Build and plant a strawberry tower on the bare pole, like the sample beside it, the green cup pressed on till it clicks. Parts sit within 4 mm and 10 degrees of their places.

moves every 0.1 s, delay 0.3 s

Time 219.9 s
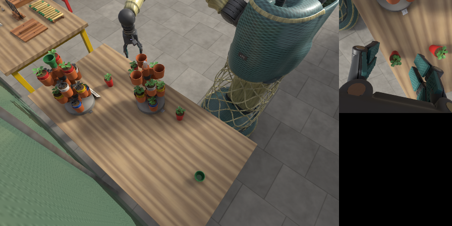C559 R444720483501600498401500485073e490642594

R492536522508505501500
R494528518506504501500
R496519512504503501500
R499509507
R500502502
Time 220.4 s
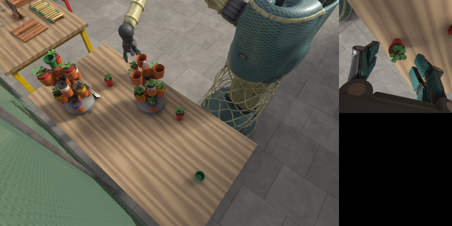C559 R438743496500599514400501496073e487645591

hold
hold
R500499499
hold
R500499499
hold
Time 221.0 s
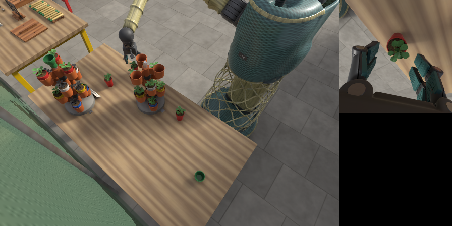C559 R437748499500599517400500498073e486646590

R500499499
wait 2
R501507500
R501515501
R501520501
R501521500
R501520499
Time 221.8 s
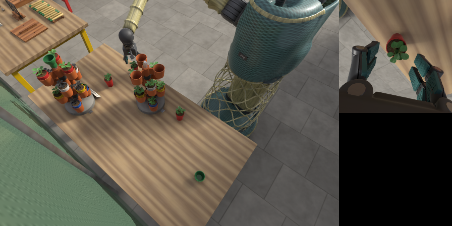C559 R437750499499599517400500498073e485646589

R501518500
R501515500500500500500
R501511500
R500505499
hold
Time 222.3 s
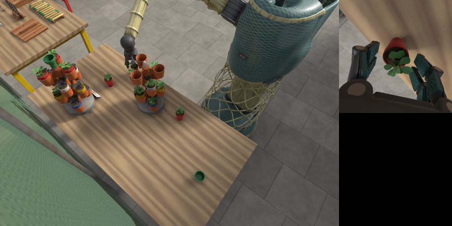C559 R437762500500598517400500498073e483648586

hold
R501500500500500500479
hold
hold
hold
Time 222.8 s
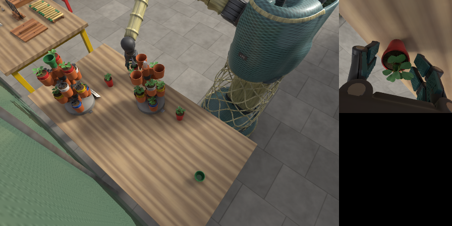C559 R437764499500599517400500498072e482648585

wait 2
R500497500
R500490500e502501504
R501483500e504500507
R501476499e505496507
R501472499e506495508
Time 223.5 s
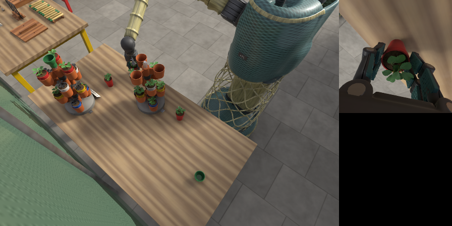C559 R437763500500598517400500498052e482649585

R501473499e505496507
R501478500
R500487500
hold
hold
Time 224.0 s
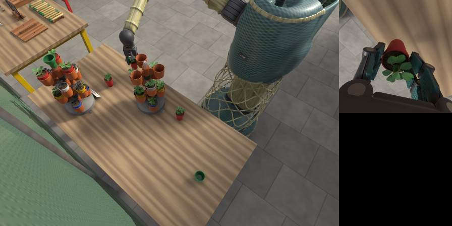C559 R437750499500599517400500498052e485647589

hold
hold
hold
R501500500
hold
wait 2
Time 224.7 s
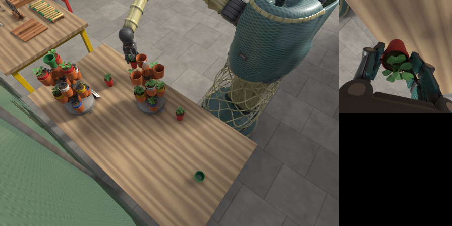C559 R437748500500598517400500498052e486647590

R500490494
R499479487500501500500
R498468479500502500500
R497462474500502500500
R497458472500502500500
R497458472500502500500
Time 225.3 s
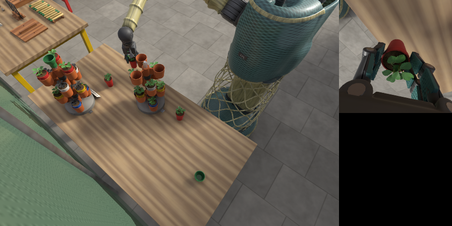C559 R436745497500599517400500499052e485645589

R497457472500502500500
R498457472501502500500
R498456472500502500500
R499457473500502500500
R500456474500502500500
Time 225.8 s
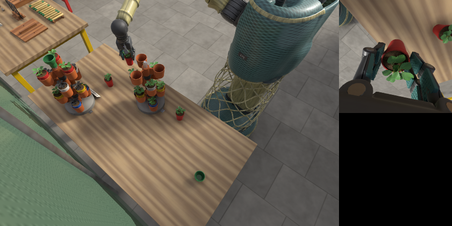C559 R435722482501599517400500503052e484632577

R501456475500502500500
R503456475500503500500
R506456475500503500500
R511457475500502500500
R517459476500502500500
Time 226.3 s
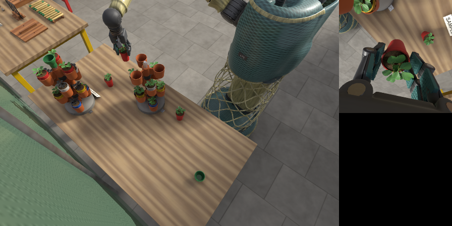C559 R434698468502598517400500507052e484620565

R525465477500502500500e506484486
R533472479500502500500e506486490
R540484483500502500500
R542494489500502500500
R536500494
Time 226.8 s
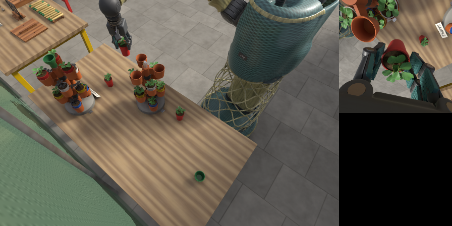C559 R442676454502598517401500512052e487609555

R525502497500501499500
R513502499
R504501499
R501500499500500500500
hold
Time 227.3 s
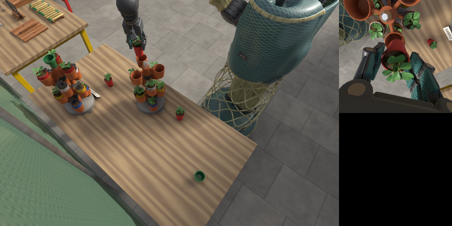C559 R461672449502598517401500515052e490604555

R500501500
R500507501
R500514501
R500521500
R501524500
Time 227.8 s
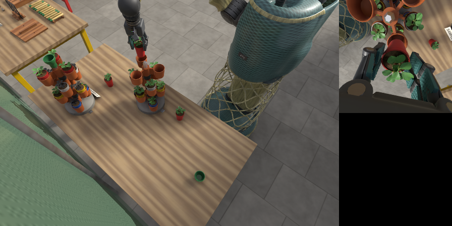C559 R462672449503598517401500515052e490604555

R501524500
R501522500
R501519500
R501514500
R501507500
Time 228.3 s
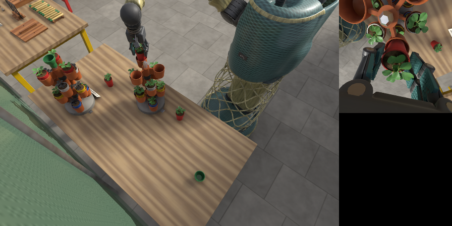C559 R462684449503598517401500515052e488607555

R501501500500500500510
hold
hold
hold
hold
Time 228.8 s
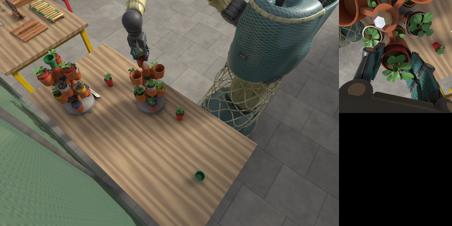C559 R462690449503598517401500515054e486609554

hold
R500489499
R500477500
R498468500
R492465501500501501500
R479469503499502500500
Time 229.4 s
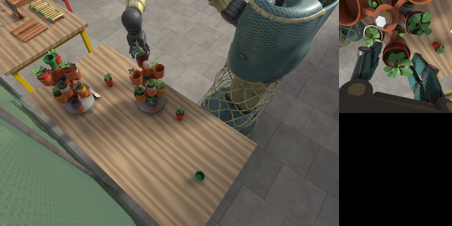C559 R462687449503598517401500515062e487608554

R465475506499503500512
R455486507
R451497505501502500500
R452509505502502500500
R455519507
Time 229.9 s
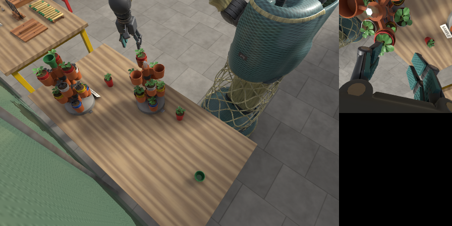C559 R453672451503599516402500518063e489605555

R459528509501501501500
R463534511
R468540510500501501500
R474543510
R477545510
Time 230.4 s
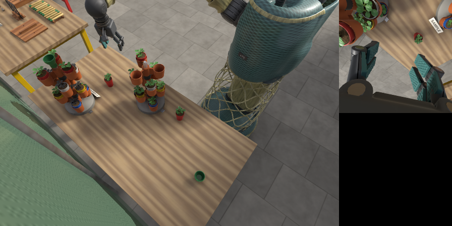C559 R425680455505598518402501521074e484611549

R479546510
R480547510500501501500
R481547510
R481546509499501501500
R482547509
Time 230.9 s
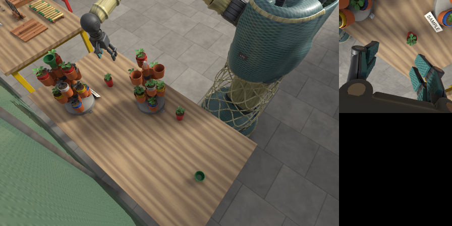C559 R411704461505598518402501522074e478622547

R482547510
R483546510500501501500
R483545510
R485542509
R489534507
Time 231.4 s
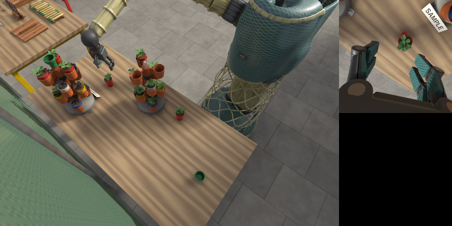C559 R400730466505598517403500523074e473634544

R492523504
R496511502
hold
hold
hold
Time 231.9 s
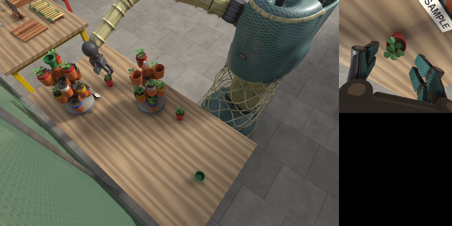C559 R393748470504598517403500524074e469645540

R503510498500501500500
R504521498
R503526499
R501526499
R501522499
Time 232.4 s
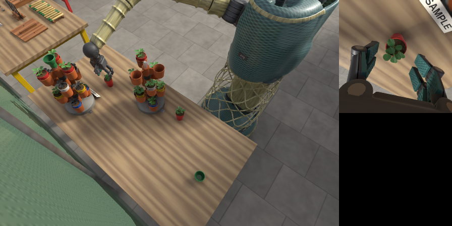C559 R394752470504598517403500525074e469646540

R501516499
R500507500
hold
R501499500
R501499499500500500477
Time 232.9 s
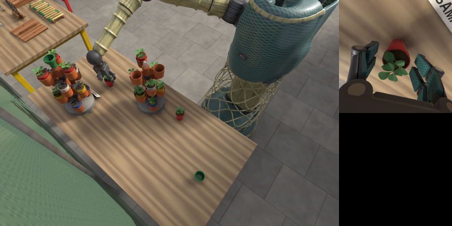C559 R394764469504598517403500525074e467652537

hold
hold
hold
hold
hold
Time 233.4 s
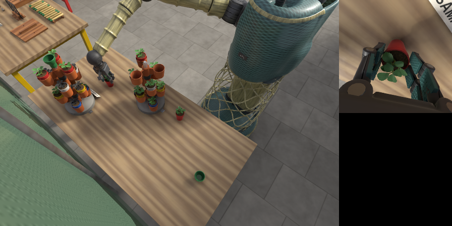C559 R394764469504598517403500525052e467652537

R500495500
R501487500
R501479500
R501473500
R501472499
R501475499
R500482500
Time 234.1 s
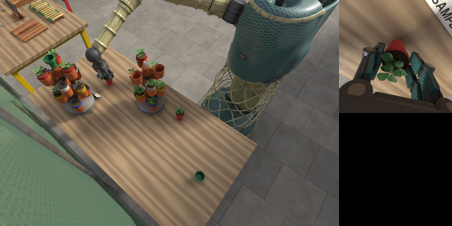C559 R394757470504599517403500525052e468650538

R500492500
hold
hold
hold
R501498500
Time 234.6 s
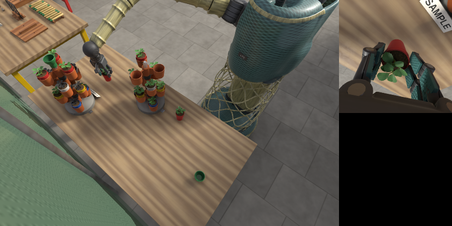C559 R394748470504599517403500525052e469645540

R504493497
R509485493500499500500
R516474487
R522464482500499500500
R525458480500499500500
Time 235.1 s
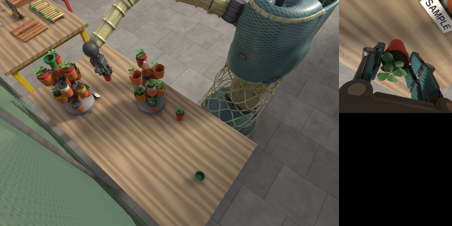C559 R395747469504598517403500525052e469645540

R526457479500498500500
R526456479
R525456479500499499500
R526455479500499499500
R526456480
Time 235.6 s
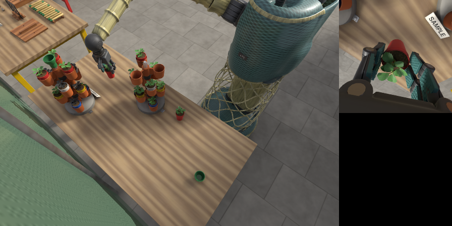C559 R407726459503599516402499522052e472634542

R525455481500499500500
R525455481500498500500
R525454482
R526455482501499499500
R528457481501499499500
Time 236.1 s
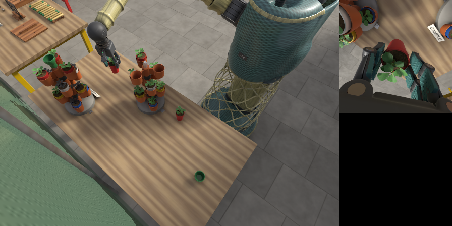C559 R421702448503599516402500520052e477621542

R529460478
R531465475500499500500
R534471471500498499500
R536480467500498499500
R536490465
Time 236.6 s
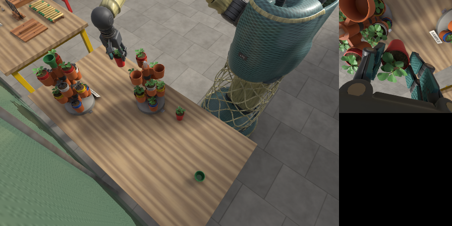C559 R436679437503598517402500518052e483609538

R531497469500499500500
R524501477
R515502486
R505501494
hold
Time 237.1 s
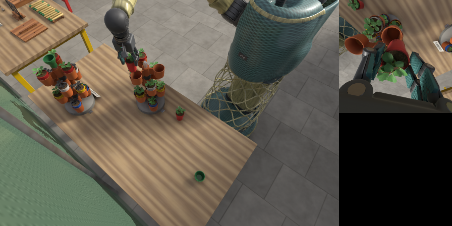C559 R453671422502598517401500515052e487601526

hold
R501499500
R501503500
R501510500
R501518501
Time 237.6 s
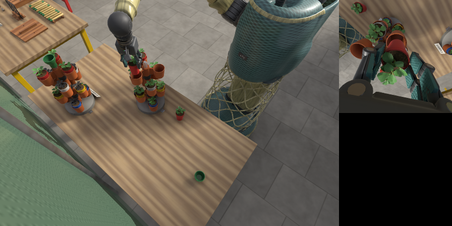C559 R457672418503598517401500515052e487601523

R500523501
R500525500
R500525500
R500521500
R501516500
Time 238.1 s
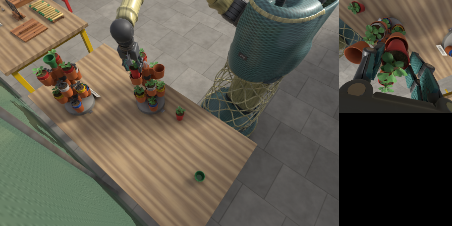C559 R457681418503598517401500515052e486603524

R501510500
R501504500
R500500500500499500511
hold
hold
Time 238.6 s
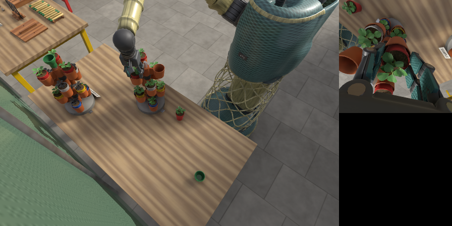C559 R457690418503598517401500515052e484607523

hold
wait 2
R501488499
R502477499
R505469498500499500500
R511468496500497500500
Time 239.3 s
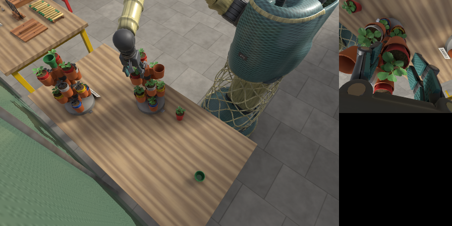C559 R457690418503598517401500514063e483607523

R524474490501492500500
R538483485502486500511
R546495483503484500500
R547505485503483500500
R544517487503483500500
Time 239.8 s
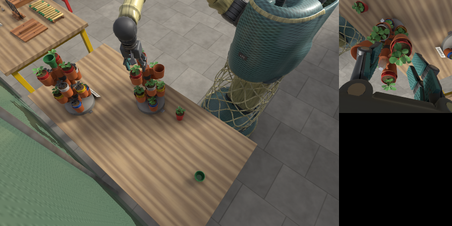C559 R462675416502598517400500508063e487601522

R541527489502484500500
R537534490502484500500
R532538492503484501500
R528542493502483501500
R524545494502484500500
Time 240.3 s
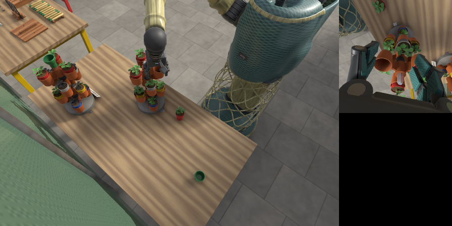C559 R487681408494597522403500476074e490598513

R522546496502484500500
R520546497501484501500
R520547497501484501500
R519547497502484501500
R518547497501484501500
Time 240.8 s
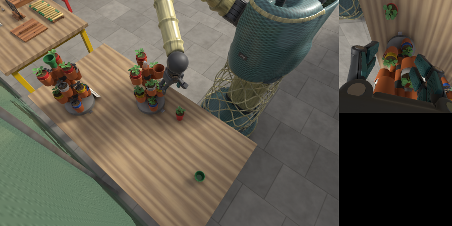C559 R502705405486596524415500447074e488603501

R518547497501484502500
R518546498501485502500
R516543498501486501500
R513534498500488501500
R509524499500492501500
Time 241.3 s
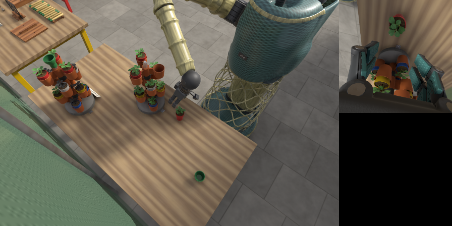C559 R512731404476595521436500423074e487612486

R505511500500496500500
R502503500
hold
hold
R495506502
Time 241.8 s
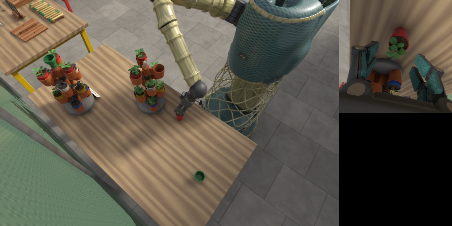C559 R518748403471594517451500413074e487619476

R491513503500500501500
R492518503
R495521502
R498521501
R500519500e496515494
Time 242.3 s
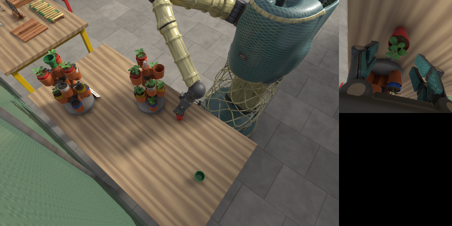C559 R516750404470594517451500413074e486621476

R500516499
R500513500
R501506500
hold
hold
